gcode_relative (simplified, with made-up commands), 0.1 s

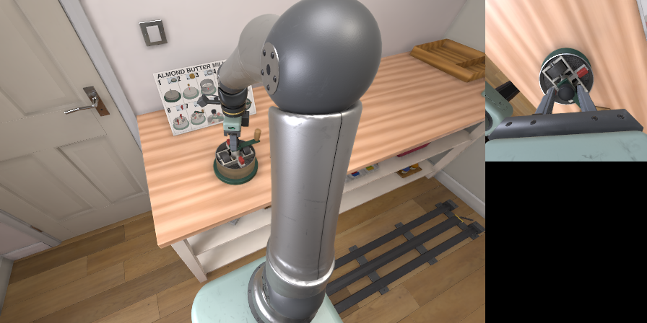R 466 -52 134, 0 0 -100, 89 -46 0, 43. Camera 3 120 628, 58 -25 -77, -40 -92 0

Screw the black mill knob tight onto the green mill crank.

G91 G1 X0.0 Y0.0 Z0.0 A-0.2 B0.1 C12.1 S43.1
